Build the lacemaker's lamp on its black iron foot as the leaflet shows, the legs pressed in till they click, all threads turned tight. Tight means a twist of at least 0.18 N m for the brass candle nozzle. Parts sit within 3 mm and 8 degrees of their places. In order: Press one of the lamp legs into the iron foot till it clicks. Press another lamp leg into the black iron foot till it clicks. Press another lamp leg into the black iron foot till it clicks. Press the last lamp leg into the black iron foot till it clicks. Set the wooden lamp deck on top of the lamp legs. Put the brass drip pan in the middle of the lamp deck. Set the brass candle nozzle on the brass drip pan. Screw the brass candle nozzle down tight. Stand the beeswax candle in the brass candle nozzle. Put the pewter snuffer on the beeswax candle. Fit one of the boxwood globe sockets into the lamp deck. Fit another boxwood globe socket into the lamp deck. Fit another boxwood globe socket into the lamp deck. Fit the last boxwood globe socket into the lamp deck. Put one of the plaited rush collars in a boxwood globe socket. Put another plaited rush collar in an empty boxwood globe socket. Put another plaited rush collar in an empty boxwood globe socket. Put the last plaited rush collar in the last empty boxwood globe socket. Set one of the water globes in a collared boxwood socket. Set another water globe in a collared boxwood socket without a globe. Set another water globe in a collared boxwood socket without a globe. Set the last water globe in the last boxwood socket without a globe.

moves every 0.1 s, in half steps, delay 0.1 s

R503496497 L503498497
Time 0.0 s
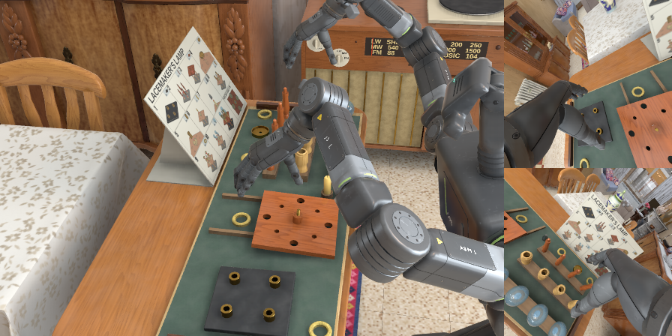C538 R525681592500600500400500495096t515488623i521606624m504606625r487607622l472604602e604685610 L495687477500600500600500505096t515512623i521394624m504394625r487393622l472396602e540660404

R503492497 L503494497
R504484499e506486500 L504482499e494502506
R507470499e511470500 L507468499e493498510
R507456499500500503500e517454500 L507456499500500503500e497488511
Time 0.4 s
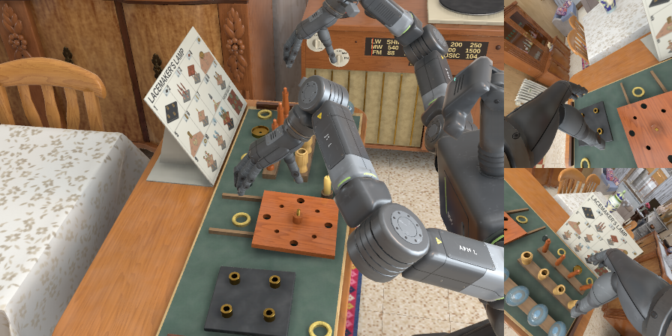C538 R525678592500600500400500495096t515488623i521606624m504606625r487607622l472604602e605681610 L495684477500600500600500505096t515512623i521394624m504394625r487393622l472396602e540660404

R506448497e520440497 L506450497e501480513
R503442497e520430494 L503442497e503474514
R503444497e520428494 L501444499e504470516
R501450499e517436497 L501450499e506468511
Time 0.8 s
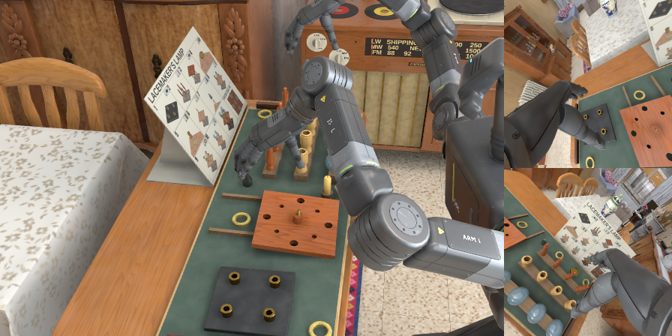C538 R526668592499600500400499495096t515488623i521606624m504606625r487607622l472604602e609668608 L496674477499600500600501505096t515512623i521394624m504394625r487393622l472396602e540655406

R501450499e514438497 L501452499e506466511
R500452497e510444499 L501454499e506466508
R500452497e510444499 L500456497e506466508
R500452497e510444499 L500454497e506466508
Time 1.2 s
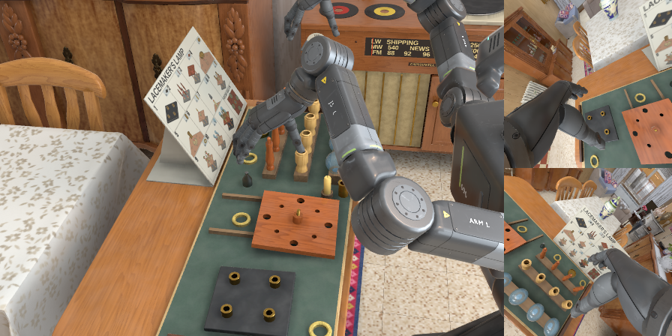C538 R526659592499600500400499495096t515488623i521606624m504606625r487607622l472604602e611656608 L496665477499600500600501505096t515512623i521394624m504394625r487393622l472396602e541649408

R500450497e510442499 L500452497e504466510
R500452497e507444499 L500452497e504464510
R500452497e507444499 L500452497e504464510
R500454497e507446499 L500454497e504466510
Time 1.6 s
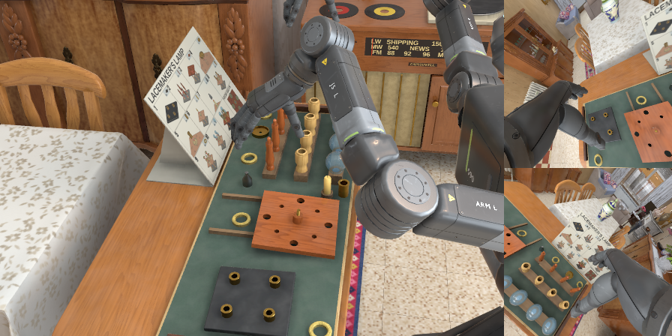C538 R526650592499600500400499495096t515488623i521606624m504606625r487607622l472604602e613644607 L496655477499600500600501505096t515512623i521394624m504394625r487393622l472396602e542642409

R499454499e504448499 L500456497e501466510
R500454497e504448499 L500456497501500499500e501466510
R500454497e503450500 L500456497e500468511
R500452497501500499500e501448499 L500454497e499468513
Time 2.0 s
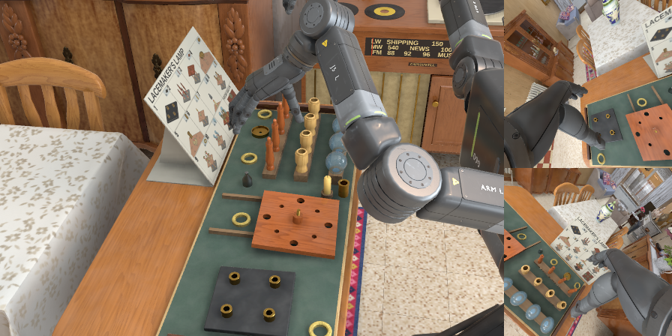C538 R526641592499600500400499495096t515488623i521606624m504606625r487607622l472604602e615633607 L496647477500600500600500505096t515512623i521394624m504394625r487393622l472396602e543635411

R499452499e500450500 L500454497e499470513
R500458497e501456501 L500462497e496476513
R500468497e501468504 L500470497e494484511
R500480497e501482504 L500482497e494496514
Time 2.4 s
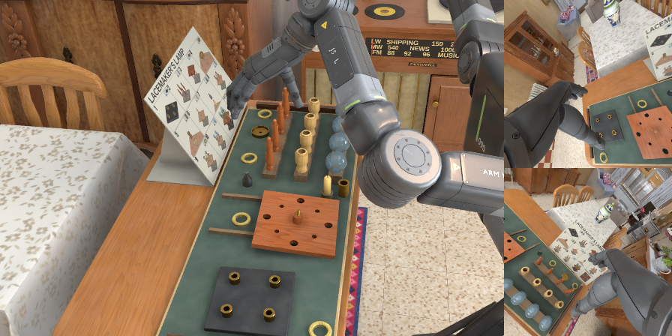C538 R525633592500600501400500495096t515488623i521606624m504606625r487607622l472604602e615624607 L495639477500600500600500505096t515512623i521394624m504394625r487393622l472396602e542631412

R500492497 Le496504510
L501498499
hold
hold
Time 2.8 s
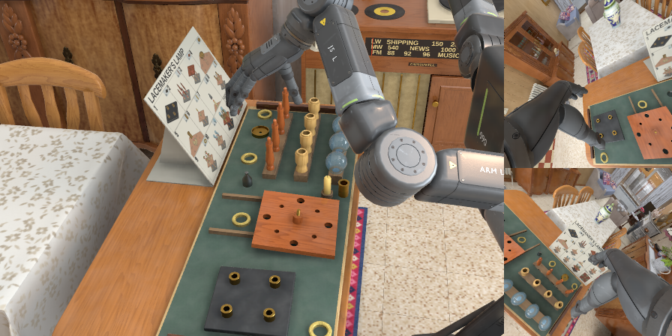C538 R525633592500600500400500495096t515488623i521606624m504606625r487607622l472604602e615623607 L495639477500600500600500505096t515512623i521394624m504394625r487393622l472396602e542632413

hold
hold
B499508500
B497523500
L503496492500500500500 B496538499
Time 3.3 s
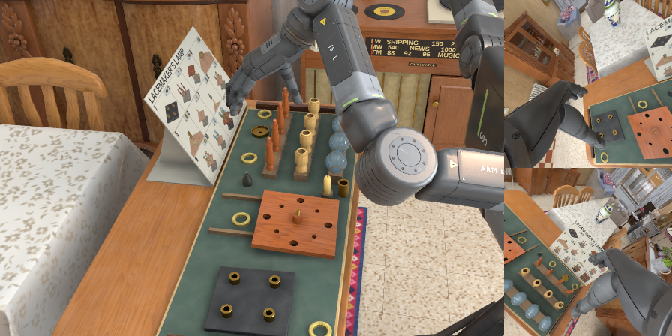C538 R525634591500600500400500495096t515488623i521606624m504606625r487607622l472604602e615623603 L495639475500600499600500505096t515512623i521394624m504394625r487393622l472396602e542632409

L506496477 B495543499
B496538500
B497524500
hold
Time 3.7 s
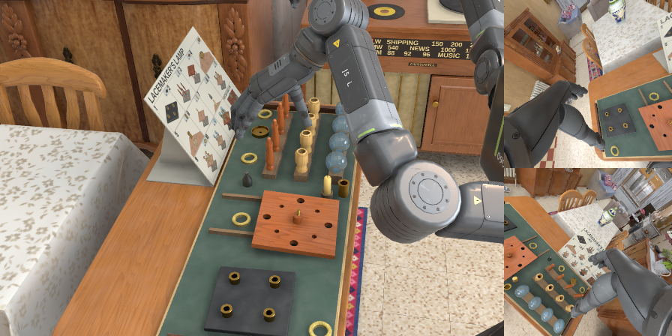C538 R529631569500600502400500495096t515488623i521606624m504606625r487607622l472604602e618623588 L499638454500600501600500505096t515512623i521394624m504394625r487393622l472396602e545631395

hold
hold
L500498500
hold
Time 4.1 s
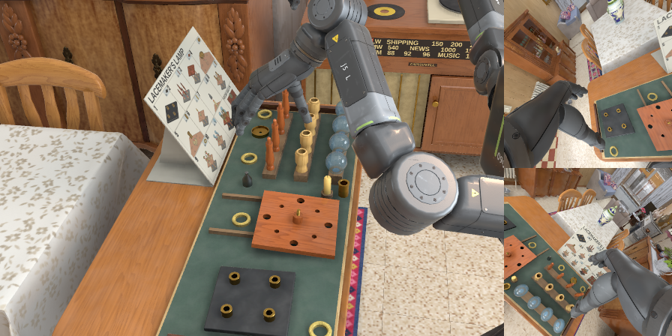C538 R528634577500600499400500495096t515488623i521606624m504606625r487607622l472604602e618624589 L498639462500600499600500505096t515512623i521394624m504394625r487393622l472396602e545631396

hold
hold
hold
hold
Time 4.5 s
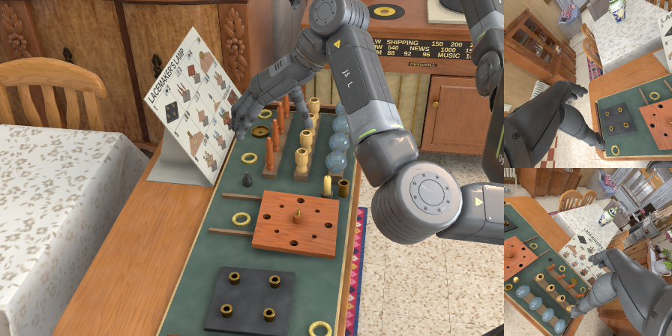C538 R528632572500600501400500495096t515488623i521606624m504606625r487607622l472604602e618623589 L498639457500600500600500505096t515512623i521394624m504394625r487393622l472396602e545631395

hold
hold
hold
Ri501500500r500492501l500499501
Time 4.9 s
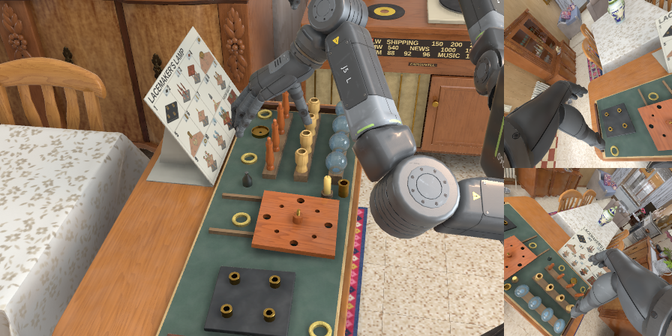C538 R528633574500600500400500495096t515488623i521606624m504606625r487607622l472604602e618623589 L498639459500600500600500505096t515512623i521394624m504394625r487393622l472396602e545631395

Ri502500500m501500500r500462496l502480507
Rm502500500r502437471l505448498
Ri502500500m502500500r502446450l507437471
Rr502472451l505458452
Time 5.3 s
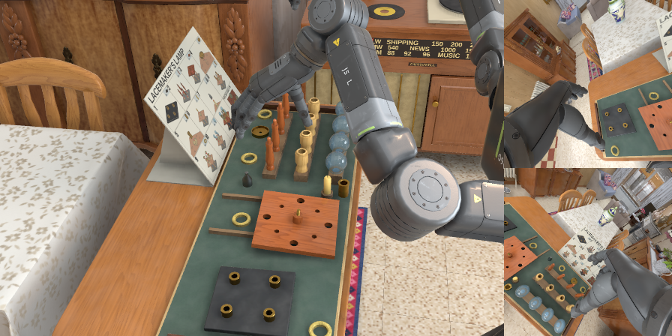C538 R528633574500600500400500495096t515488623i523605624m506606625r489545595l477553600e618623589 L498639458500600500600500505096t515512623i521394624m504394625r487393622l472396602e545631395

Rr501495472
Rl501500484
Rr500501497l501500498
R496506493t500505501i500492501m500494500l500500497 L507498487
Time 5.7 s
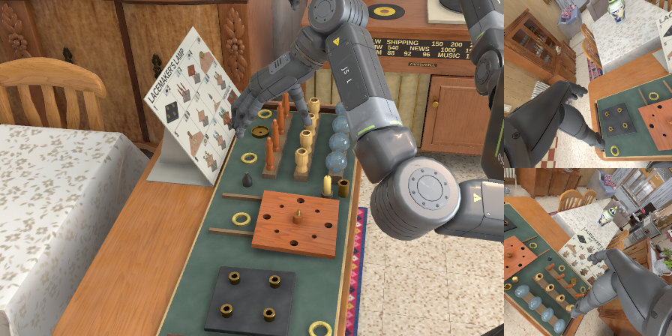C538 R528633574500600500400500495096t515488623i524605624m506606625r490540567l479539563e618623589 L498639458500600500600500505096t515512623i521394624m504394625r487393622l472396602e545631395

R484520487t500511501i500486501m500489500r500500499 L514498472e506490469
R468540479t500511501i500486501m500488500 L526498449e514476438
R451558467t500513500i500489500m500488500 L537498424e527466405
R438572460t500513500i500489500m500488500 L548498404e540462390
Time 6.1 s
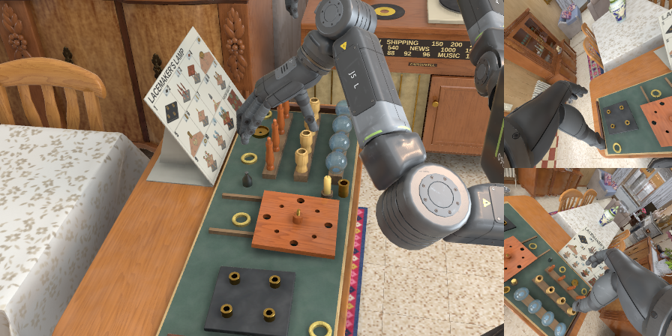C538 R522640571500600500400500495076t515500624i524590626m506593625r490540566l478539559e615623588 L502639450500600500600500505096t515512623i521394624m504394625r487393622l472396602e547628384

R431580456t500513500i500489500m500488500 L553498394e554460381
R431582456t500513500i500489500m500488500 L554496393e565458387
R432582457t500511500i500488500m500488500 L554496395e568472393
R432588460t500510500i500495500m500489500 L555496394e565492401
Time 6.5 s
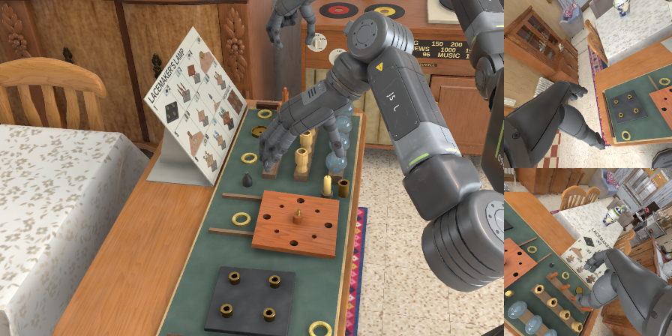C538 R509656562501600501400501495046t515516624i524576626m506578625r490540566l478539559e607619586 L512639430499600500600501505096t515512623i521394624m504394625r487393622l472396602e559621360

R436590462t500502500i500495500m500495500 L554498395e560514410
R445598467t500502500m500496500 L554498395e562522415
R456604473t500499500m500499500 L553498394
R470610482t500507499i499496499m500496499r500500499l501500499 L553498397
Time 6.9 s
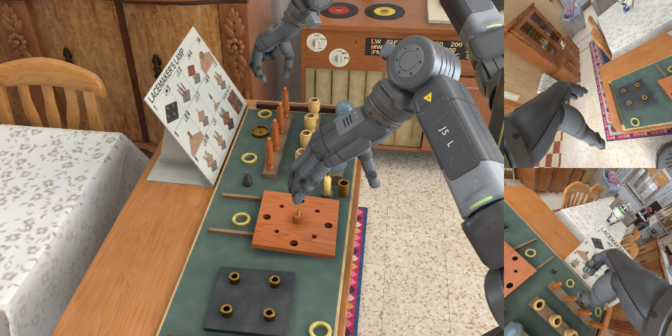C538 R498676556501600501400501495036t515520624i524571626m506571625r490540566l478539559e595617582 L523639409500600500600500505096t515512623i521394624m504394625r487393622l472396602e572625343

R484612487t500502500i500500499m500499500r500500499l501500500 L551498401
R494614494t500504499i500498499m500498499 L545498415
R500610497t500499500i500502500m500501500r500500501 L533498436
R500592500 L520498463
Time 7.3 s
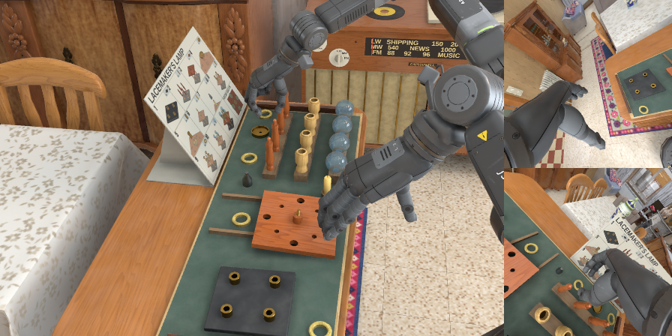C538 R495698554501600500400501495031t515524624i524569625m506569625r490540566l479539559e588621581 L531639393499600500600500505096t515512623i521394624m504394625r487393622l472396602e584630332

R501570501 L509498483
R500542503
R500518500
hold
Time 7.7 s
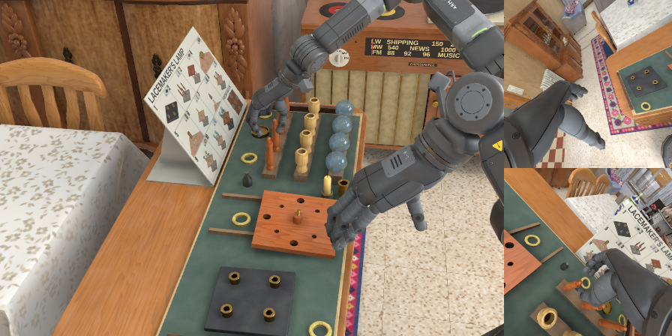C538 R495708554500600500400500495033t515523624i523571625m506570625r490540566l479539559e584623581 L532639391500600500600500505096t515512623i521394624m504394625r487393622l472396602e586631331

hold
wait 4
R501496499 L503498497
hold
hold
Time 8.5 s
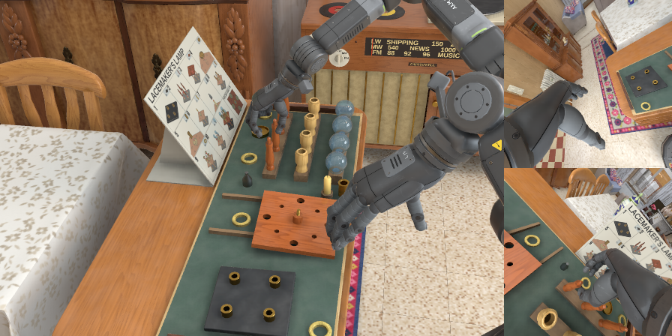C538 R495708554500600500400500495033t515523624i523571625m506570625r490540566l479539559e584623581 L532639391500600500600500505096t515512623i521394624m504394625r487393622l472396602e586631331

hold
R503514500
R503532500
R501548499
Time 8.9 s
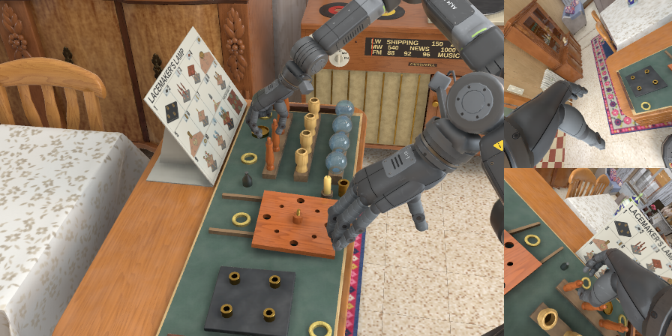C538 R495710554500600500400500495033t515523624i523571625m506570625r490540566l479539559e584624580 L532639391500600500600500505096t515512623i521394624m504394625r487393622l472396602e586631331

R501552499
R501550499
R503548500
R501540499
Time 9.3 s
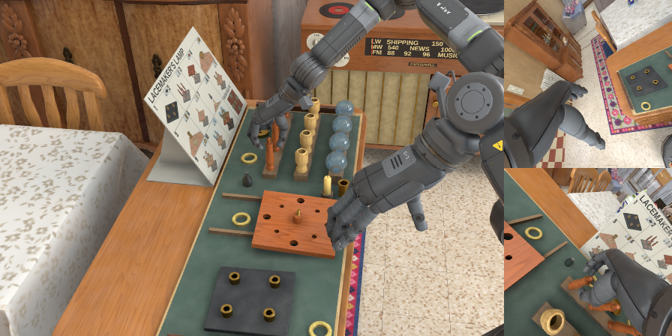C538 R495721554500600500400500495033t515523624i523571625m506570625r490540566l479539559e579628580 L532639391500600500600500505096t515512623i521394624m504394625r487393622l472396602e586631331

R501532499
R501518499
hold
hold
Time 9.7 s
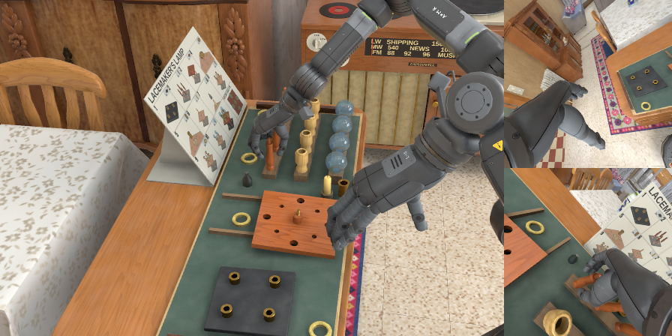C538 R495726554500600500400500495033t515523624i523571625m506570625r490540566l479539559e578631580 L532639391500600500600500505096t515512623i521394624m504394625r487393622l472396602e586631331

hold
R501496501t500504500i500497500m500496500
R500496503
Ri500497500m500496500
Rt500503500i500497500m500496500
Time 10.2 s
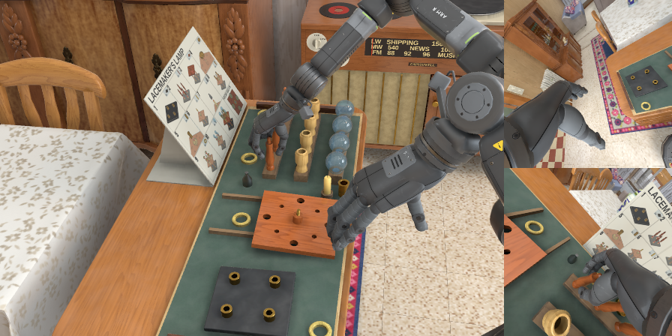C538 R495725555500600500400500495026t515526624i523568625m506567625r490540566l479539559e578631580 L532639391500600500600500505096t515512623i521394624m504394625r487393622l472396602e586631331

Rt500503500i500497500m500496500
Ri500497500m500496500
Rt500503500i500497500m500496500
Rt500503500i500497500m500496500
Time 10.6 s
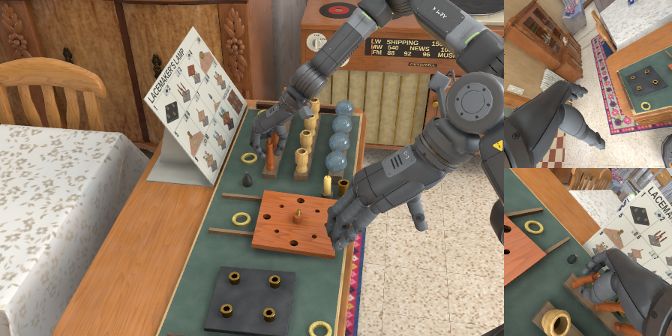C538 R495725555500600500400500495019t515529624i523564625m506562625r490540566l479539559e578630580 L532639391500600500600500505096t515512623i521394624m504394625r487393622l472396602e586631331

Rt500503500i500497500m500496500
Rt499498500i500496500m500501500
hold
Ri500496500
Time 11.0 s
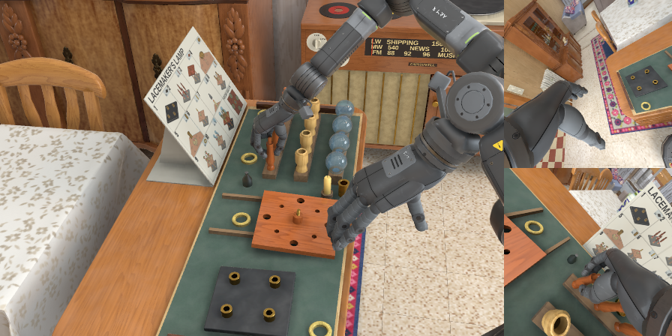C538 R495725555500600500400500495017t515528624i523560625m506562625r490540566l479539559e578630580 L532639391500600500600500505096t515512623i521394624m504394625r487393622l472396602e586631331

Ri500496500
Ri500496500
Rt500502500i500501500
Rt501508499i500498499m500497499r500500498l500500499
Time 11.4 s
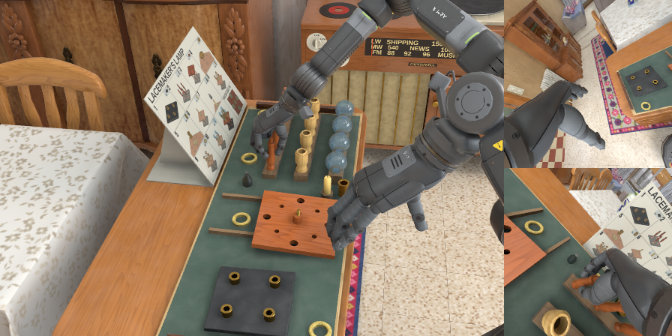C538 R495725554500600500400500495018t515527624i524558625m506562625r490540566l479539559e578630580 L532639391500600500600500505096t515512623i521394624m504394625r487393622l472396602e586631331

Rt501511497i499497498m500496498r500500497l500500497
Rt501509498l501500497
Rt501509498i499494498m500495499r500500497
R501488499t501512497i499492498m500494498r500500497l501501497
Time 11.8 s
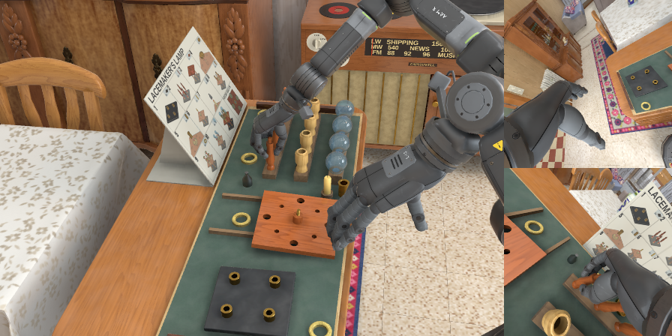C538 R495725555500600500400500495014t515531624i523559625m506561624r490540563l479539557e578631580 L532639391500600500600500505096t515512623i521394624m504394625r487393622l472396602e586631331

R501472499t501513497
R501448499i498492497m500493497r500500497
R501424499t501514496i498492497r500500497l500500498
R501404499l500500498
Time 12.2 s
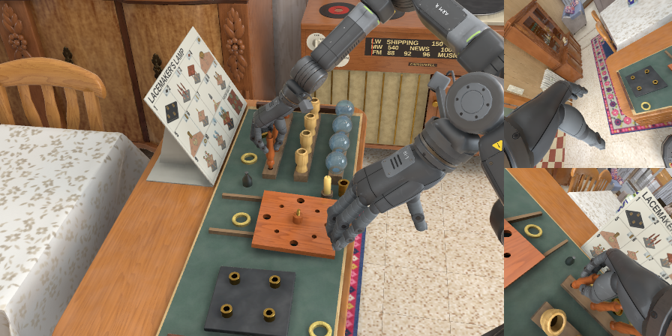C538 R495717555500600500400500495013t515531624i523557625m506560625r490540560l479540554e581626580 L532639391500600500600500505096t515512623i521394624m504394625r487393622l472396602e586631331

R501394499r500501497
R501388499t502516495i499491497m499492497l500501498
R501386499499500499500t502518494
R501388499t503520493i498490496m500490496r500501499
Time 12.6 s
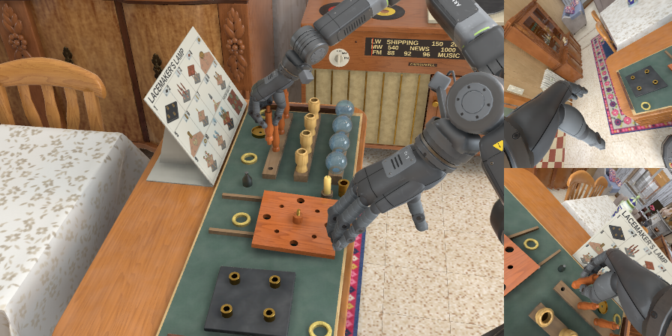C538 R495696554500600500400500495012t515531624i524556625m506560625r490541557l479541551e589619581 L532639391500600500600500505096t515512623i521394624m504394625r487393622l472396602e586631331

R501396499l500501499
R500412500t502520493i497489496m500489495r499501499
R500434500t502514496i498492498m499492497r499501499
R501460499r499502499
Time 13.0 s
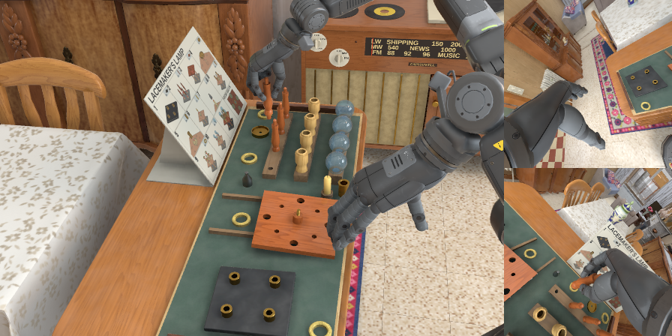C538 R495679555500600500400500495012t515532624i524556625m506560625r490542556l478542551e593616581 L532639391500600500600500505096t515512623i521394624m504394625r487393622l472396602e586631331

R501480499
Rr500501500
R500498500
hold
hold
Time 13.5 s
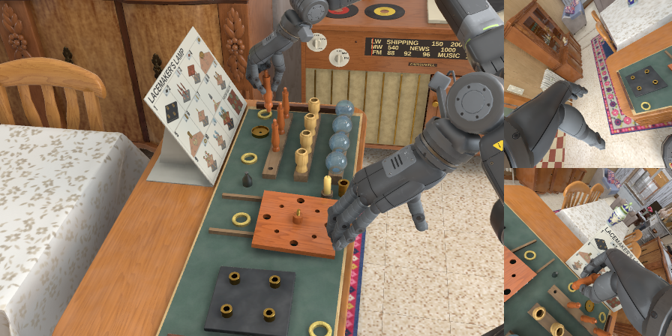C538 R495676555500600500400500495012t515531624i524556626m506560625r490543556l478542550e593615580 L532639391500600500600500505096t515512623i521394624m504394625r487393622l472396602e586631331

R503498503
R507496513500504500500
R513494527500506500500
R518492541500508500500
R524492552501510501500
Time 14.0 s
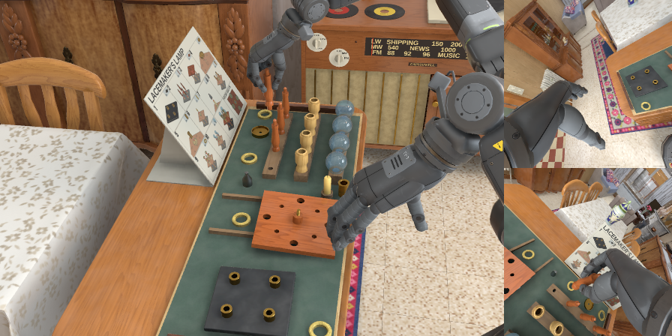C538 R497676558500600500400500498012t515531624i524556626m506560625r490543556l478542550e596617582 L532639391500600500600500505096t515512623i521394624m504394625r487393622l472396602e586631331

R530494561501514501500
R537498565500514500500
R539504565500514500500
R539512562501514499500t502517495i498491496m500492496e542556528
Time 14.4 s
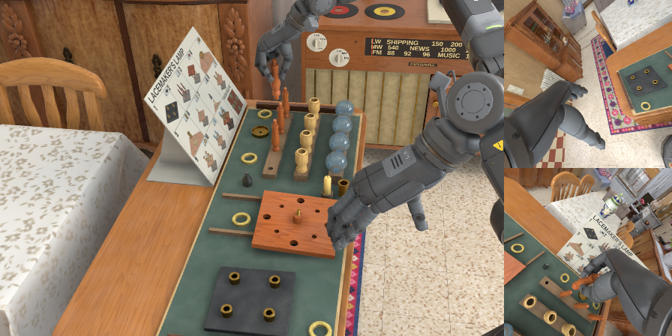C538 R502676570500600500400500506012t515531624i524556626m506559625r490543556l478542550e604624588 L532639391500600500600500505096t515512623i521394624m504394625r487393622l472396602e586631331

R537520554501514499500t502519494i498490496m500491496e538568527
R531528542501512499500t502521493m500490495e528572523
R525536528501510499500e523584520
R517538511501506499500t503521493e508586514
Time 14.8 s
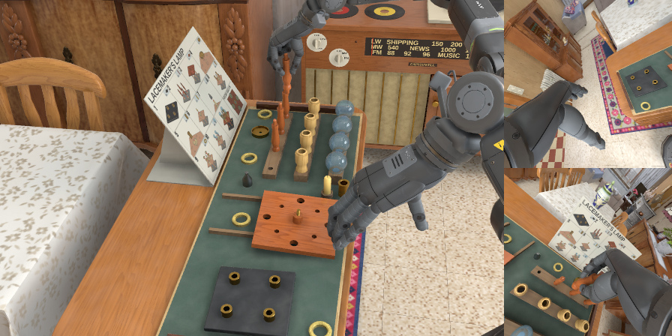C538 R509680580500600500401500515011t515531624i524556625m506559625r490543556l478542550e611638592 L532639391500600500600500505096t515512623i521394624m504394625r487393622l472396602e586631331

R507540493e499588510
R496538476t502518495i498491497m500491496e483590503
R485534459500496500500t502514496i498493497m500492497e467588496
R475524446500492500500e455584489
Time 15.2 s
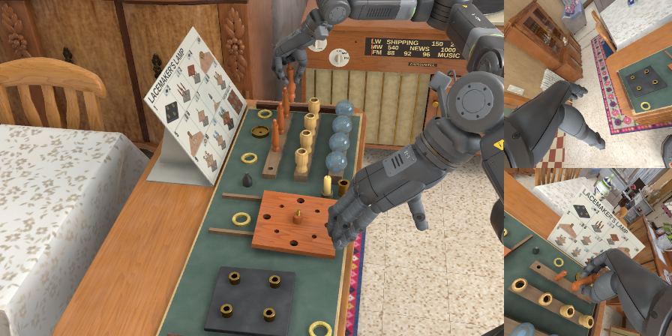C538 R510688579500600500401500517011t515531624i524556625m506560625r490543556l478542550e608656593 L532638391500600500600500505096t515512623i521394624m504394625r487393622l472396602e586631331

R469516435501488499500e442578481
R465502428501488499500e434564476
R461494424500488500500e429552472
R459486422500486500500e427540469
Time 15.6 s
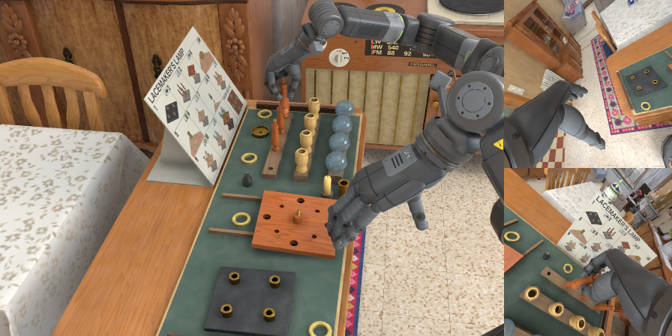C538 R504691567501600500400501509012t515531624i524556625m506560625r490543556l478542550e596669589 L532638391500600500600500505096t515512623i521394624m504394625r487393622l472396602e586631331

R463478424500486500500e428528467
R468472428500488500500e435516469 L501498499
R473470436500490500500
R477470443500490500500
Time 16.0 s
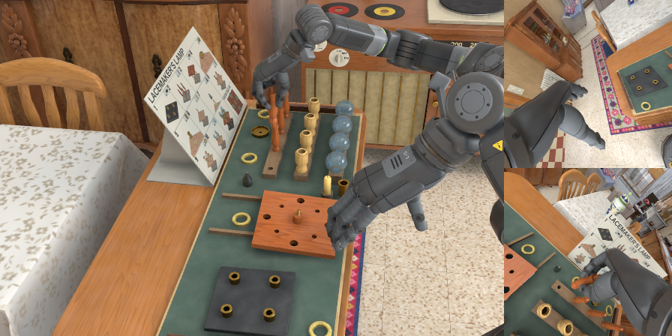C538 R496687552501600500400501501012t515531624i524556625m506560625r490543556l478542550e582673582 L532639391500600500600500505096t515512623i521394624m504394625r487393622l472396602e586631331

R483472455500492500500
R487478465500494500500
R494484477500496503500
R499492487
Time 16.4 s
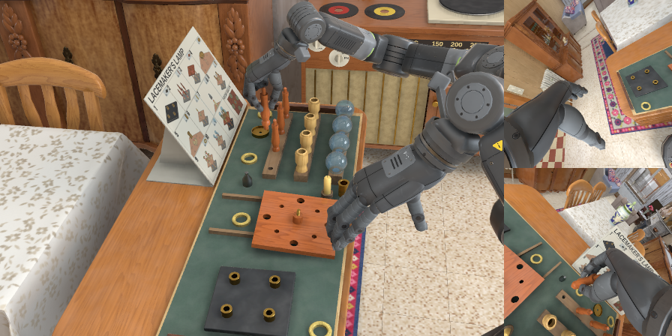C538 R493682544501600500400501496012t515531624i524556625m506560625r490543556l478542550e575673578 L532639391500600500600500505096t515512623i521394624m504394625r487393622l472396602e586631331

R501494496
hold
hold
hold
R497504480
